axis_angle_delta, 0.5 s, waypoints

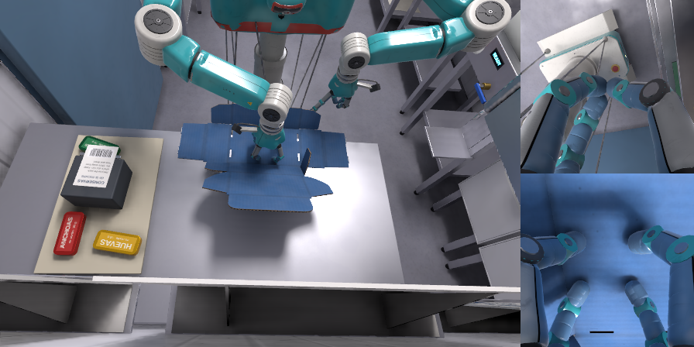R 469 -53 915, 0 1 -100, -66 76 1, 48, tips 0 -30 123, 30 0 123, 0 31 123, -30 0 123. L 301 186 933, -6 12 -99, 92 38 -1, 4, tips 0 8 123, 9 0 124, 0 -9 124, -99 0 106. Base. Camera 905 -158 1649, -44 10 -89, 6 99 8

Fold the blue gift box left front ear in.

right position: -0.1 -0.1 -0.5; rotation: 0.12 -0.50 -0.86 0.2; gripper: 5.0; thumb: 0.0 0.0 0.1; index: 0.8 0.0 0.2; middle: 0.0 0.1 0.1; ring: 0.0 0.0 0.0
left position: 4.2 0.6 0.7; rotation: -0.95 -0.08 0.29 0.4; gripper: 0.3; thumb: 0.0 0.1 0.0; index: -0.1 0.0 0.0; middle: 0.0 0.1 0.0; ring: 0.0 0.0 -0.1
base: 0.0 0.0 0.0
